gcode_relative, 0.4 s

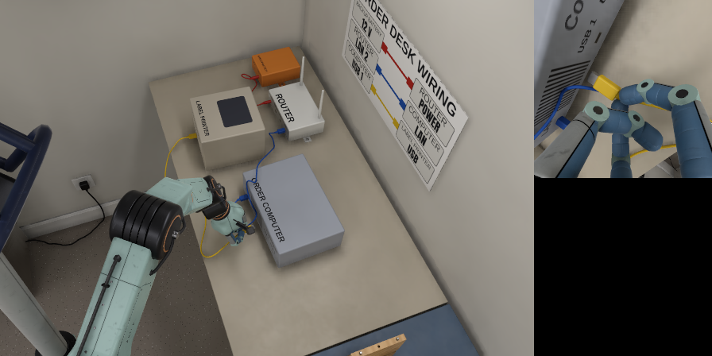R 412 425 53, 34 -4 -94, -94 -6 -34, 13, tips 0 28 100, 7 0 134, -8 1 134. Base. Camera 250 -217 1308, 19 52 -83, 94 -34 1

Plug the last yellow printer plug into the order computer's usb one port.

G91 G1 X5.1 Y-9.1 Z-8.7 A0.1 B0.5 C0.0 S0.0
